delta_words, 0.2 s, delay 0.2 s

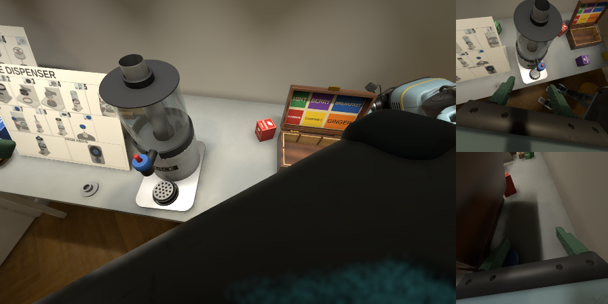R 405 515 495, -86 51 5, 6 0 100, 94. L -287 162 134, 31 84 45, 83 0 -56, 68. Base. Camera 544, 0 83 55, 100 0 0

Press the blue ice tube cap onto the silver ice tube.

R right 19 up 7 away 4 tipnear 1 cw 3 tipright 4 L right 0 B500500500
